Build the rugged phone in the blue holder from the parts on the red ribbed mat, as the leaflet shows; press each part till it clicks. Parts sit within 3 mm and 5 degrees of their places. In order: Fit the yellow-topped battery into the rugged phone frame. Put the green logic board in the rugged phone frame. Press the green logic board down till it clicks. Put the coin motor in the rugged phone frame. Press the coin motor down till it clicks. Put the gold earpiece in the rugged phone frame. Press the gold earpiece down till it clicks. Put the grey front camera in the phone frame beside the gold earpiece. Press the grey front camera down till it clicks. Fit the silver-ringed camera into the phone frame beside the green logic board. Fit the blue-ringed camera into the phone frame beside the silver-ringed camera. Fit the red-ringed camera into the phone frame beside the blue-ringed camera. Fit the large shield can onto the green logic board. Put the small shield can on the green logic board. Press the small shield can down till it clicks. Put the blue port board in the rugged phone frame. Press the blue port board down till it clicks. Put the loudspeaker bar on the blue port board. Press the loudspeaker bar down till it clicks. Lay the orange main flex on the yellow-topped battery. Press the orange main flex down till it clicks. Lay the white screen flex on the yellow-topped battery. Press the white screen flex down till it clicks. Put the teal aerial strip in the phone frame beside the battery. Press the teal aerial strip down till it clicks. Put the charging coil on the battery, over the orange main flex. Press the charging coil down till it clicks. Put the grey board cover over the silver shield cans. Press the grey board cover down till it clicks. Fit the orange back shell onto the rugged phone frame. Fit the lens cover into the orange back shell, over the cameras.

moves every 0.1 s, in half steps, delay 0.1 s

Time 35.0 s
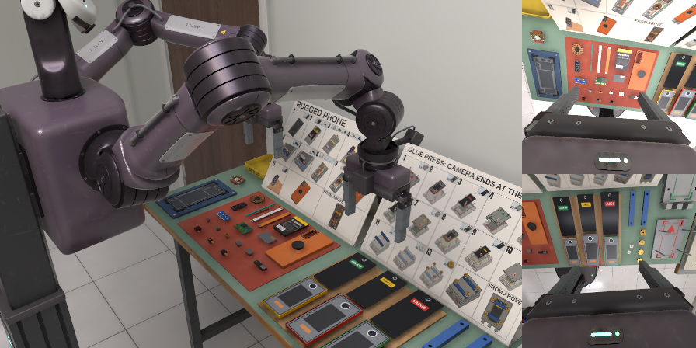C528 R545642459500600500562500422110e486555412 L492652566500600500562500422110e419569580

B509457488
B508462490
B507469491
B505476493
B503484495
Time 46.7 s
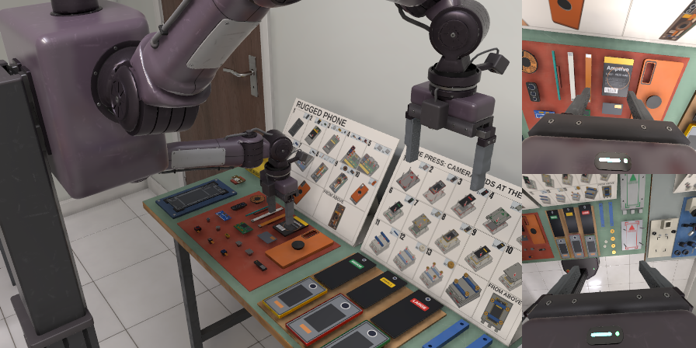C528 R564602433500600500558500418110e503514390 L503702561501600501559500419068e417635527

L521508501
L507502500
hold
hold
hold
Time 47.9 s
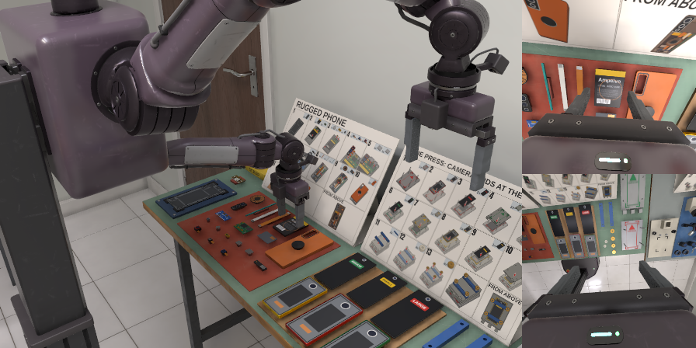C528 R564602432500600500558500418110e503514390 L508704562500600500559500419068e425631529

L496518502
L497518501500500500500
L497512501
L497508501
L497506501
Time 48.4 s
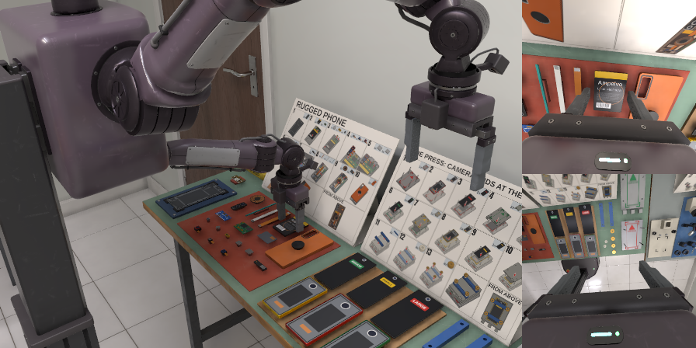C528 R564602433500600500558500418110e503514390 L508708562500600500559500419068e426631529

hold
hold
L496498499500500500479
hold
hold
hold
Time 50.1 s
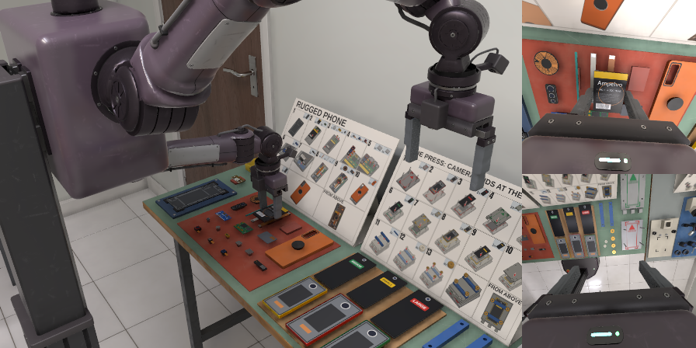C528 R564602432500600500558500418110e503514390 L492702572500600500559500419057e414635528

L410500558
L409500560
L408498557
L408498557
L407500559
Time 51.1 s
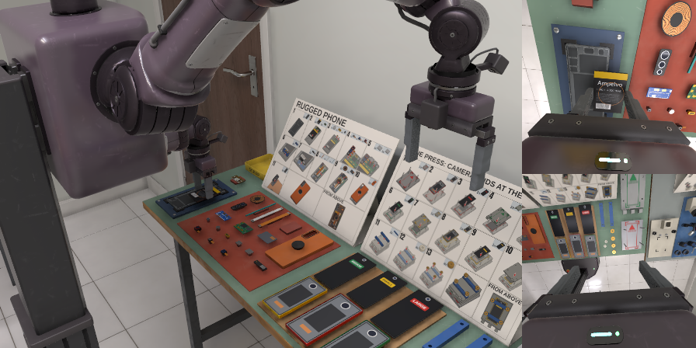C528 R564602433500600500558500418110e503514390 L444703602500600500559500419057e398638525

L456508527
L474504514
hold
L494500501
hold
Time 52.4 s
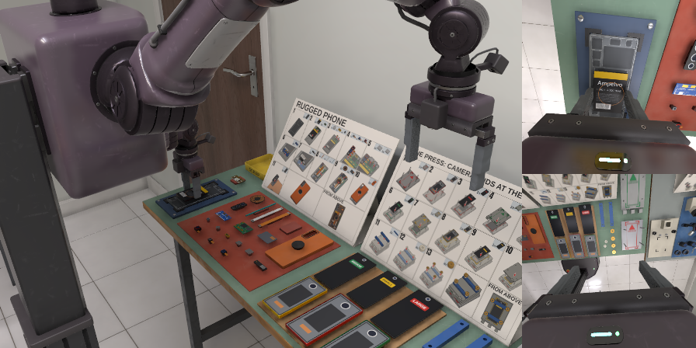C528 R564602433500600500558500418110e503514390 L434706609500600500558500419057e396638528

L500510500
L497510498
L498510496
L496512495
L497518493
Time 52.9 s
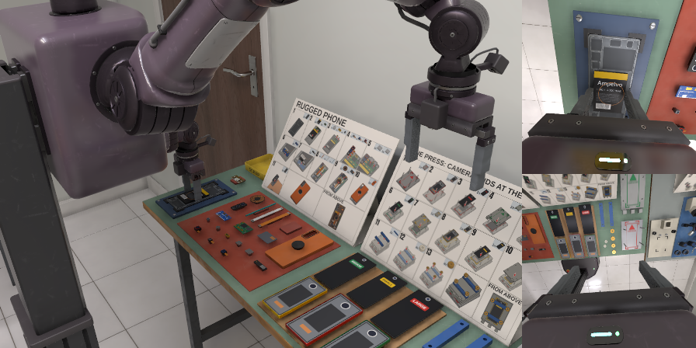C528 R564602432500600500558500418110e503514390 L434708609500600501558501419057e396638529

L495522492
hold
hold
L496512495
L498506496497500501510
L497504498497500501505
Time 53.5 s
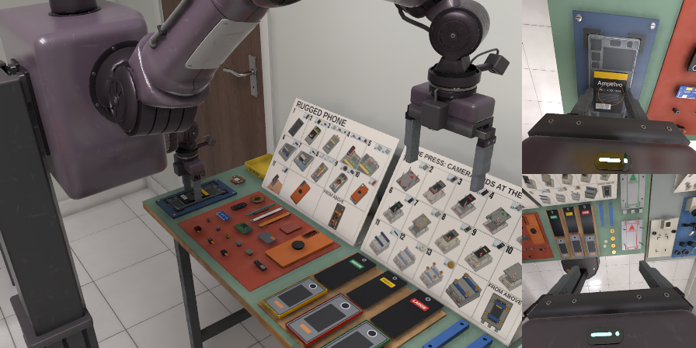C528 R564602432500600500558500418110e504514390 L434708609500600501558501419057e396638529

hold
hold
hold
hold
hold
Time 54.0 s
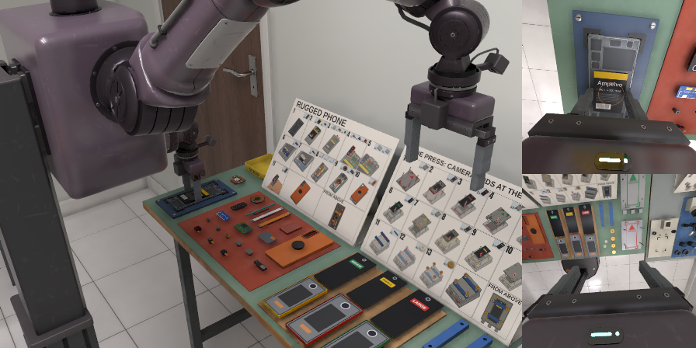C528 R564602432500600500558500418110e503514390 L434708609500600500558500419058e396638529

hold
L498502496
L499496497
L498490499
L499482502
L502480497
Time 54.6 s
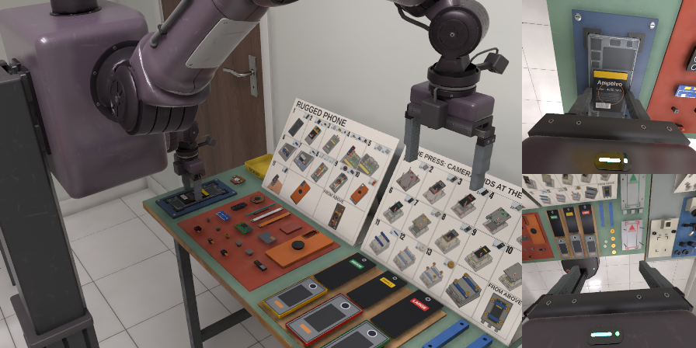C528 R564602433500600500558500418110e503514390 L434708609500600500558500419062e396638528

L517486478
L534492458
L548496441
L559498428
L562500426
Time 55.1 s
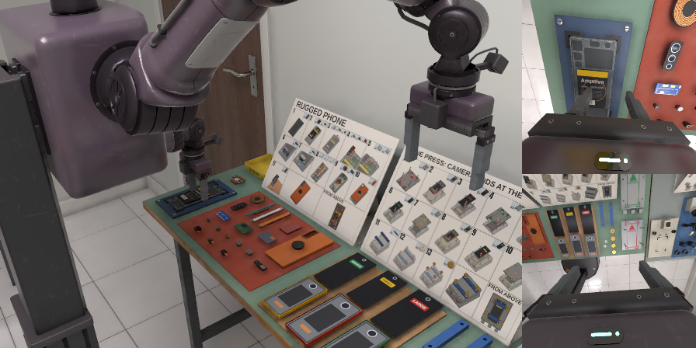C528 R564602433500600500558500418110e503514390 L442704601500600500558500419062e396638523

L562500426
L561500425
L562500426
L562500426
L561500428
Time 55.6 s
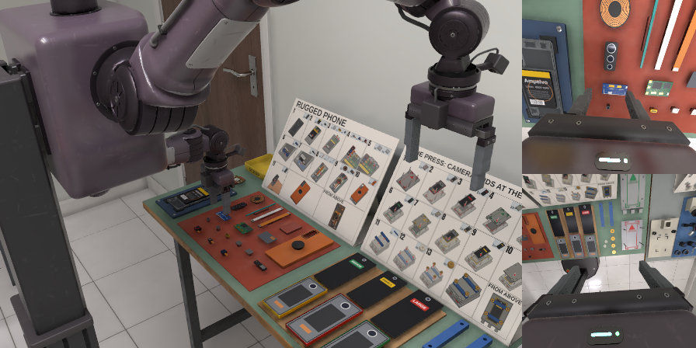C528 R564602432500600500558500418110e503514390 L460704580500600500558500419062e394639518

L554500435
L545500446
L530498462
L516498479
L505498492
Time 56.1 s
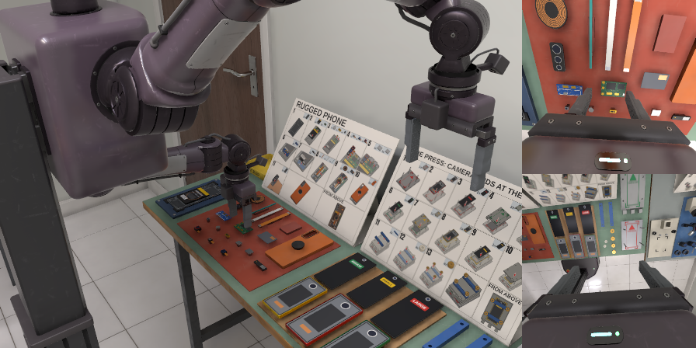C528 R564602432500600500558500418110e503514390 L474705564500600500558500419062e396639519

L502500497
hold
hold
L497498501
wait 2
L496510502
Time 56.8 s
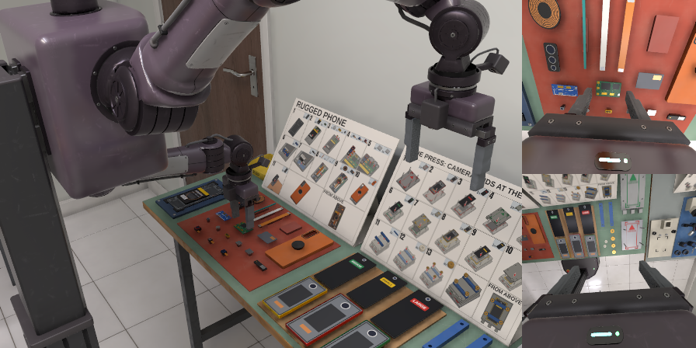C528 R564602432500600500558500418110e503514390 L475704563500600500558500419062e396639519

L496518502
L497518501
L497514501
L497510501
L497508501
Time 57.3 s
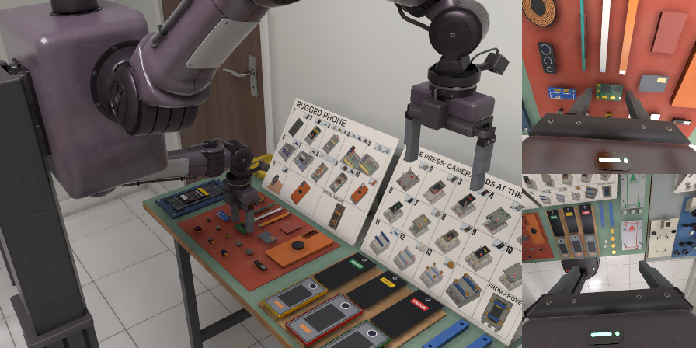C528 R564602433500600500558500418110e503514390 L475708563500600500558500419062e397639519

hold
hold
L497498501501500498479
hold
hold
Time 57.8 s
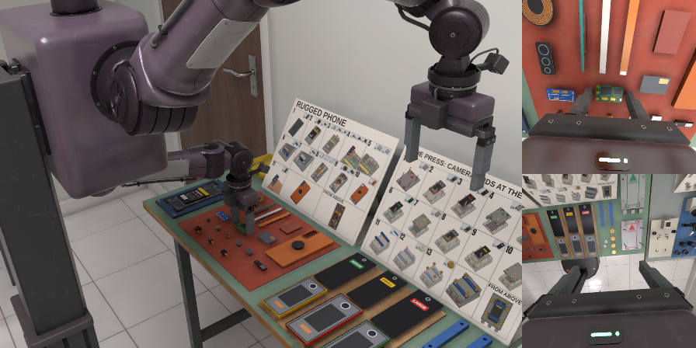C528 R564602432500600500558500418110e503514390 L475709563500600500558500419062e397639519

hold
hold
hold
hold
L500490500
L498480503
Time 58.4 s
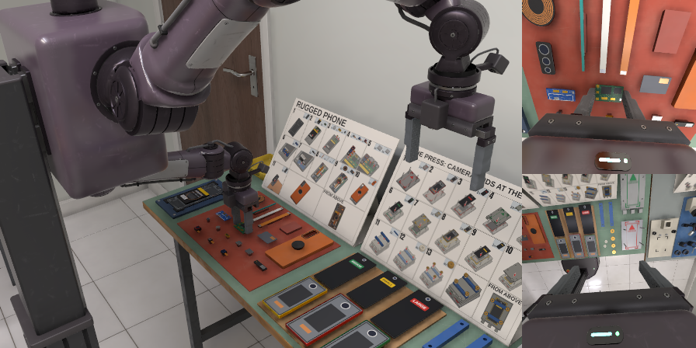C528 R564602432500600500558500418110e503514390 L475709563500600500558500419050e396639519

L489472517
L479472536
L467480562
L458490583
L454498592
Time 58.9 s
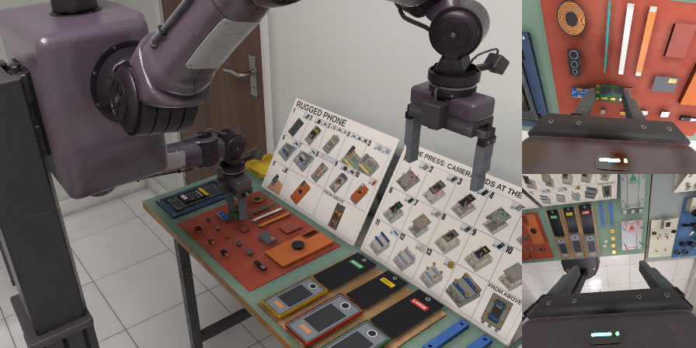C528 R564602432500600500558500418110e503514390 L470703573501600500558500419050e396639519

L452500593
L452498593502500501500
L453500591
L454502589
L455504588
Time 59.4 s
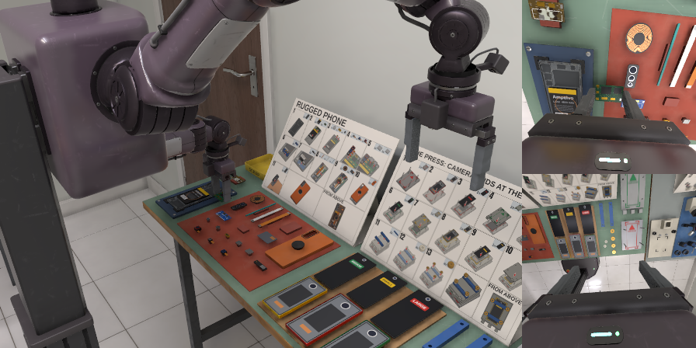C528 R564602432500600500558500418110e503514390 L457703599500600500558500419050e401638527

L461506578
L469508563
L477508542
L486504522
L493500507
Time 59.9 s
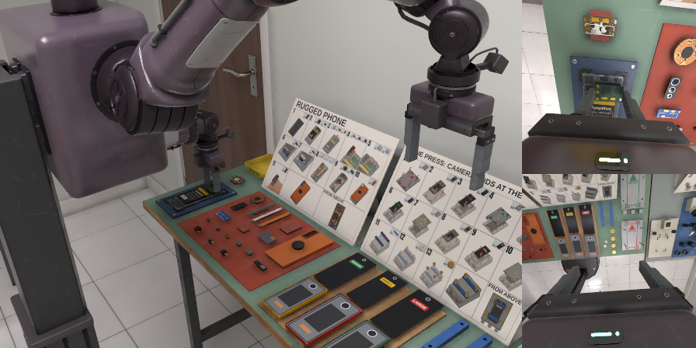C528 R564602433500600500558500418110e503514390 L449706616500600500558500419050e403635538

hold
hold
hold
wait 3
L498504499
L499510497
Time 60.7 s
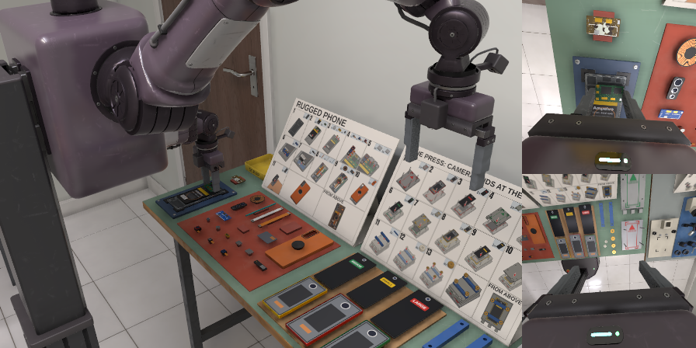C528 R564602433500600500558500418110e503514390 L448706616500600500558500419050e403635539

L499510497
L498508499498500499510
L497504501498500499505
L497500501
hold
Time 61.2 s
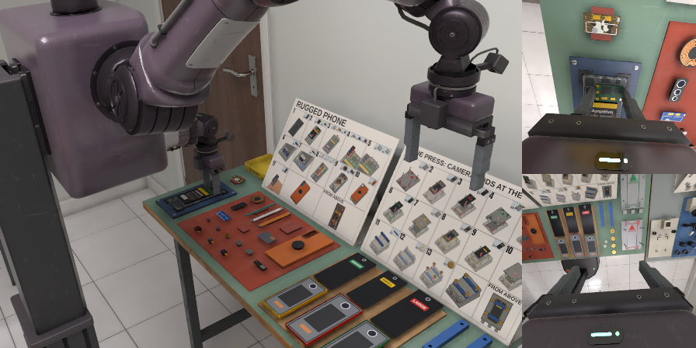C528 R564602433500600500558500418110e503514390 L448708616500600500558499419054e404635540

hold
L498496499
L498492499
hold
hold
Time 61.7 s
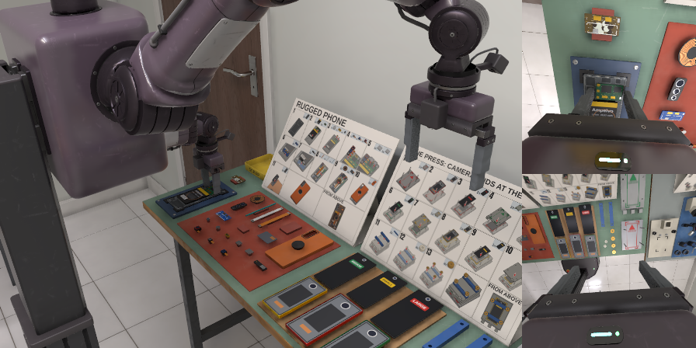C528 R564602433500600500558500418110e503514390 L448707616500600500558500419055e403635539

L498500499500500500460
L498500499500500500460
L498498499500500500460
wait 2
L497500501500500500460
L497500501500500500470
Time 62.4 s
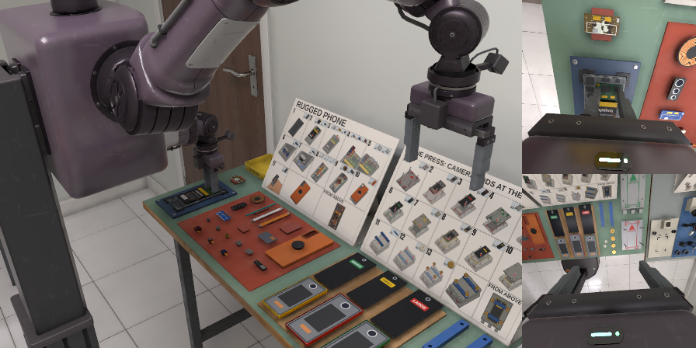C528 R564602433500600500558500418110e503514390 L448707616500600500558500419023e403635539

hold
hold
hold
hold
L498504499
L498510499
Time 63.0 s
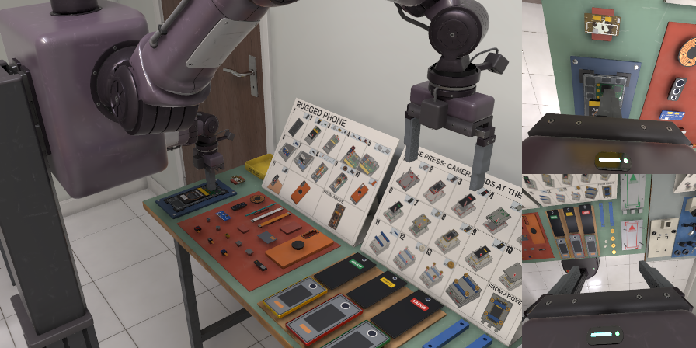C528 R564602433500600500558500418110e503514390 L448707616500600500558500419000e403635539

L497512498
L497512498
L496518495
L494522494
L494522494
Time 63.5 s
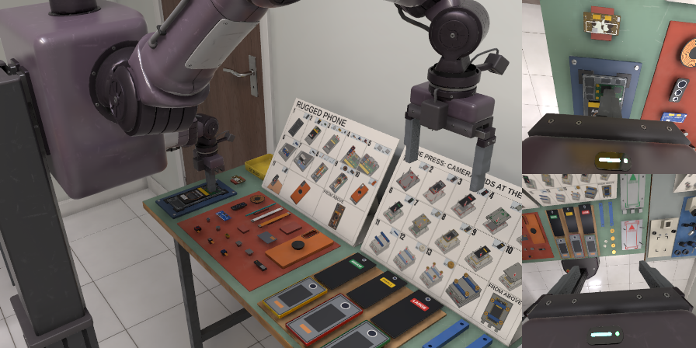C528 R564602432500600500558500418110e503514390 L448709616500600501558500419000e403635540

hold
hold
L497506498
L497492501
L499482502
L501476496500500500522
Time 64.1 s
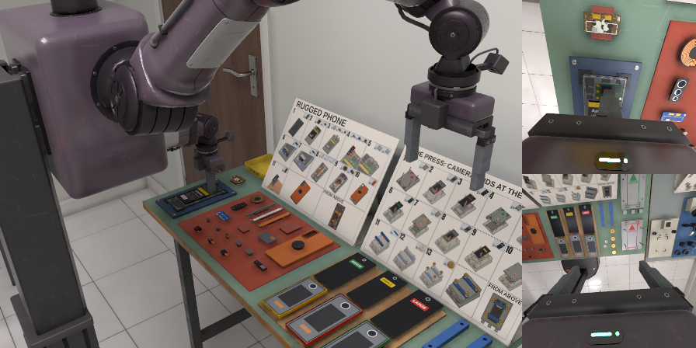C528 R564602433500600500558500418110e503514390 L448708616500600500558500419000e403635540

L502480471
L506486447
L510494423
L514498404
L514500397
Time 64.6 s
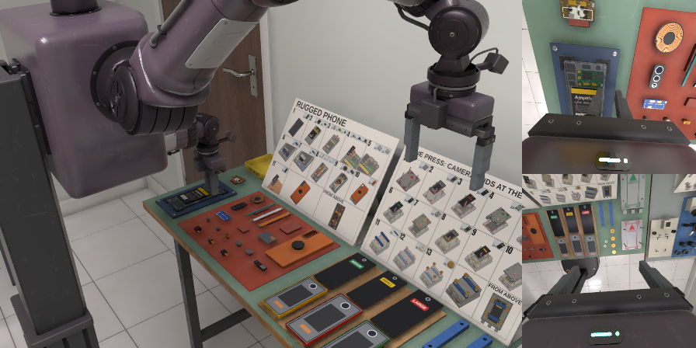C528 R564602432500600500558500418110e503514390 L450704605500600500558500419022e401637531

L513500399
L513500399
L515500400
L512500408
L511500421
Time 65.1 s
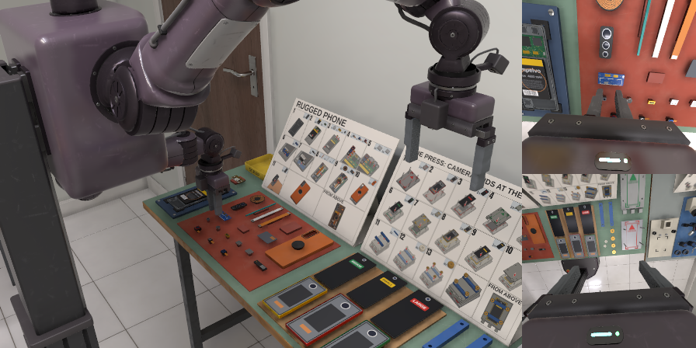C528 R564602432500600500558500418110e503514390 L456704574500600500558500419022e390638515

L506500447
L502500471
L500502488
hold
hold
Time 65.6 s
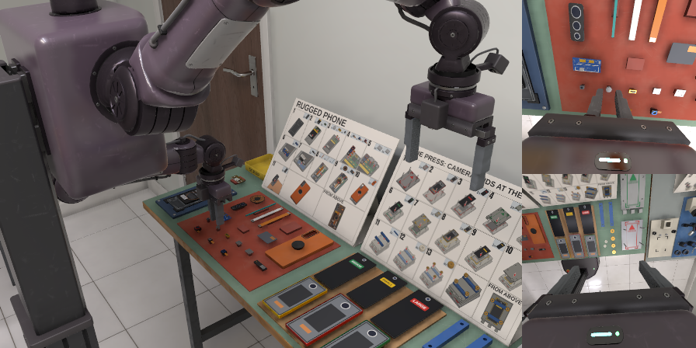C528 R564602433500600500558500418110e503514390 L457704564500600500558500419022e385638511

hold
hold
L497508501501500498500
L497518501
L496520499
L499514502
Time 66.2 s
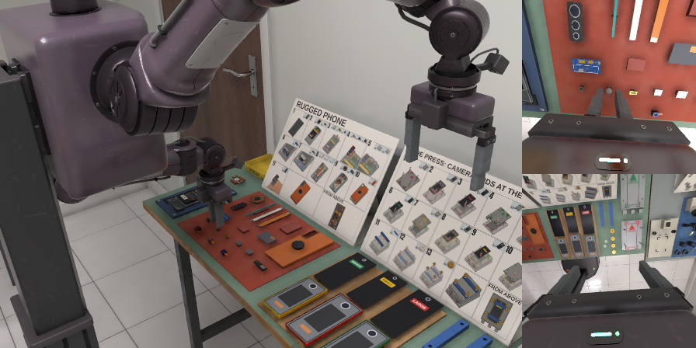C528 R564602432500600500558500418110e503514390 L457706564500600500558500419022e385638511

L499510502
L497506501
hold
hold
L497500501500500500478
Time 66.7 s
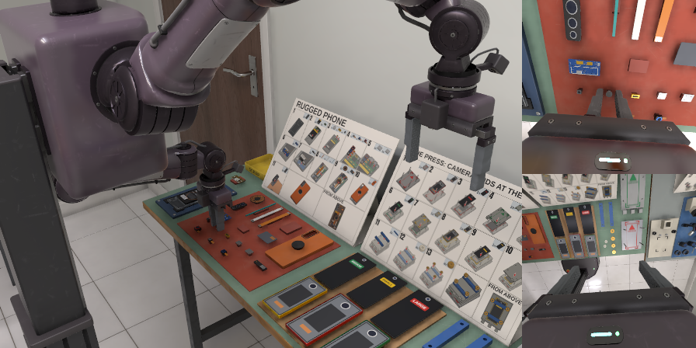C528 R564602432500600500558500418110e503514390 L457709564500600500558500419022e385638511

hold
hold
hold
hold
hold
L498498499
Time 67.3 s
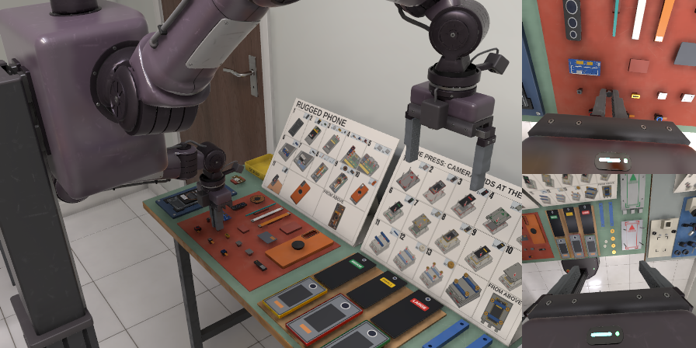C528 R564602432500600500558500418110e503514390 L457709564500600500558500419010e385638512

L498490499
L496482502
L487474513
L474472526
L454480549
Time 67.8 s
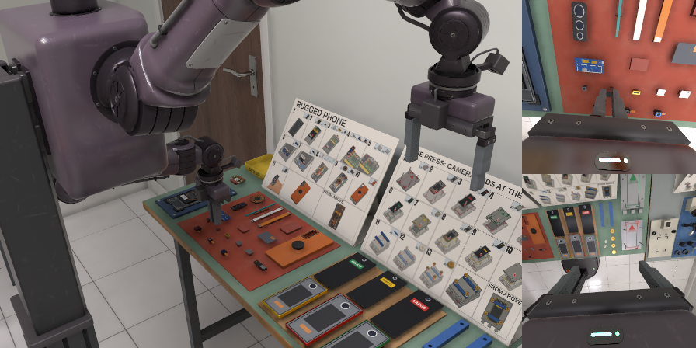C528 R564602432500600500558500418110e503514390 L456705565500600500558500419010e384638511

L437492567
L433498573
L432500575
L432500575
L432500575
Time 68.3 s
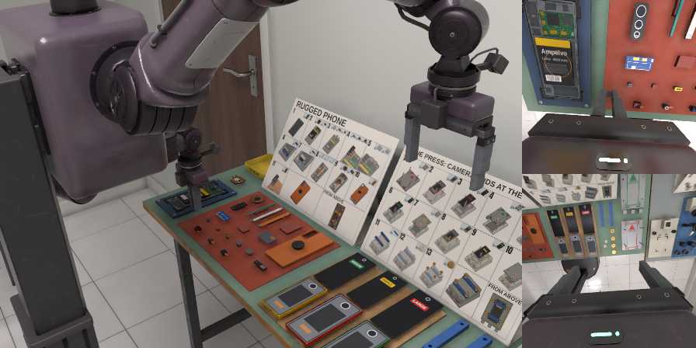C528 R564602433500600500558500418110e503514390 L441703582500600500558499419010e388638509

L433502573
L435504570
L444508561
L453510550
L468506534
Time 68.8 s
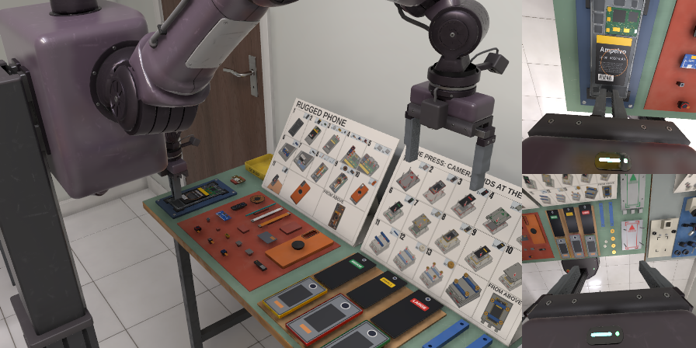C528 R564602433500600500558500418110e503514390 L422705602500600500558500419010e393639517

L482504517
L491500506
hold
hold
hold
hold
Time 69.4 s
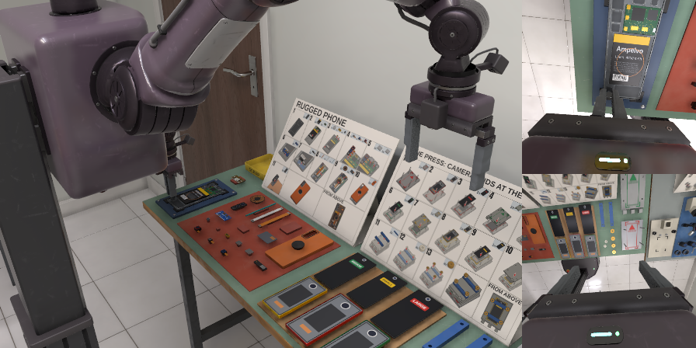C528 R564602433500600500558500418110e503514390 L419705606500600500558500419010e393639521

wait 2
L498504499
L498508499
L498510499
L500510500
L500508500
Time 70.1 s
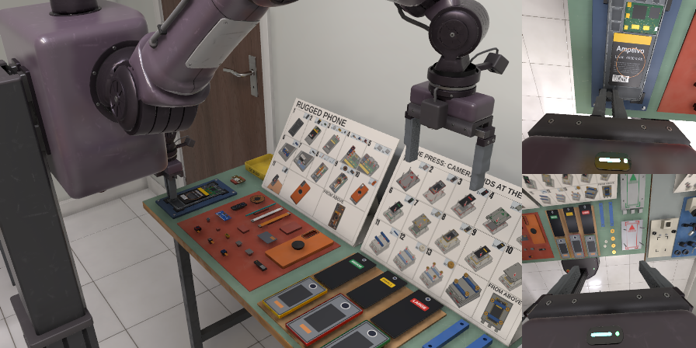C528 R564602433500600500558500418110e503514390 L419707606500600500558500419010e393639521

L498506499500500500510
L498504499500500500506
hold
hold
hold
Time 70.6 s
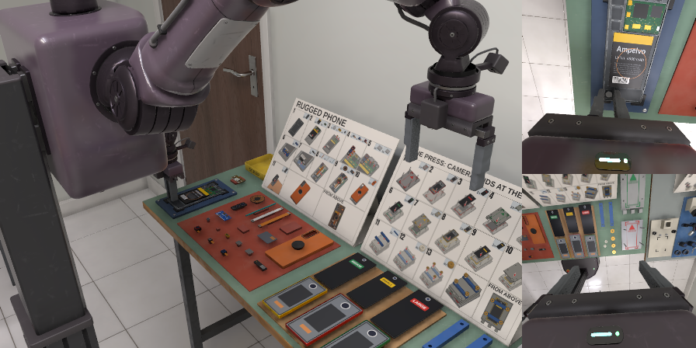C528 R564602433500600500558500418110e503514390 L419708606500600500558500419020e393639521

hold
hold
L497494501
L497488501
hold
hold
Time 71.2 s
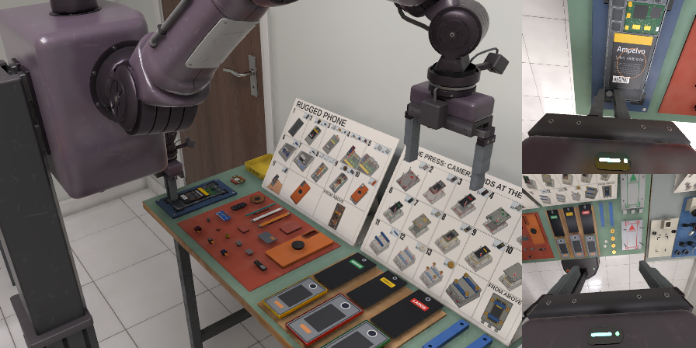C528 R564602433500600500558500418110e503514390 L419707606500600500558500419016e393639521

L500498500500500500484
hold
hold
hold
hold
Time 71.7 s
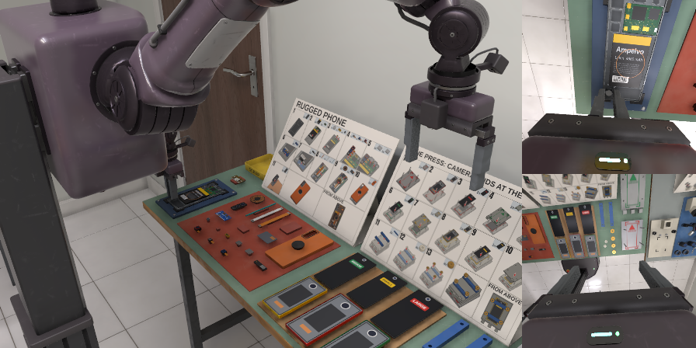C528 R564602433500600500558500418110e503514390 L419707606500600500558500419015e393639521

hold
L498502499
L498506499
L497510498
L497512498
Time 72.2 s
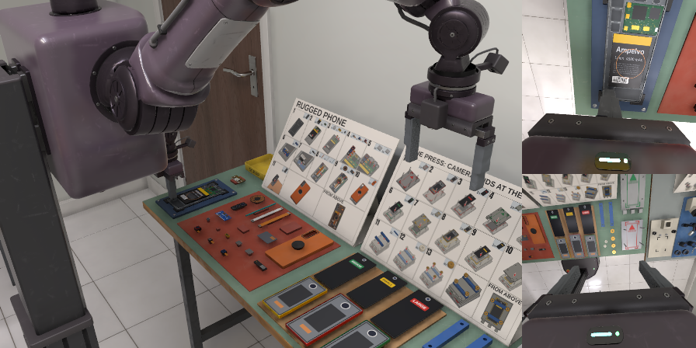C528 R564602433500600500558500418110e503514390 L419708606500600500558500419000e393639521

L496514495
L496520495
L495522492
hold
hold
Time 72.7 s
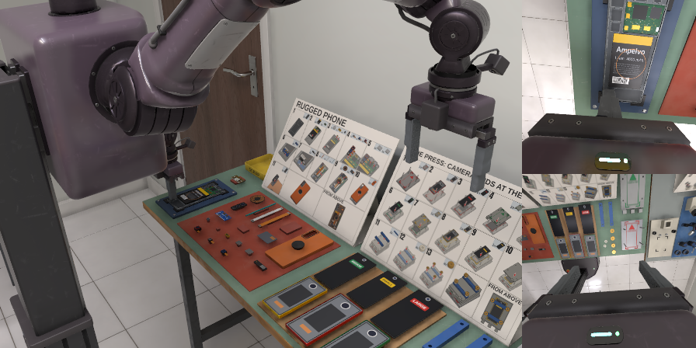C528 R564602432500600500558500418110e504514390 L419708606500600502558501419000e392638521

L496508495
L497494498
L498484499
L501476496500500500526
L520482473
